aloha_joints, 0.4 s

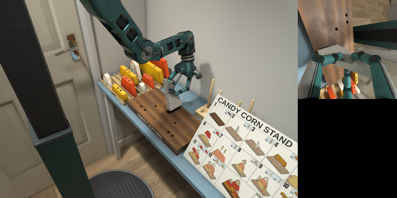R joints -11 25 64 -24 -96 -147, 414 27 155, -63 -9 -78, -69 53 49, 28, tips 0 -21 149, 17 10 150, -22 13 152. Torso joints 829. Base. Camera -94 -629 780, 39 67 -63, 86 -51 -2
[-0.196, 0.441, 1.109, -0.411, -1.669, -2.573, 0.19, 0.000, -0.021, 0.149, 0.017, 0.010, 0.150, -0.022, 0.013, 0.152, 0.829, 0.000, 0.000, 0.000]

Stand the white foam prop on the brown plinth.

[-0.192, 0.465, 1.019, -0.394, -1.616, -2.575, 0.09, 0.000, -0.017, 0.147, 0.009, 0.005, 0.146, -0.007, 0.005, 0.145, 0.829, 0.000, 0.000, 0.000]
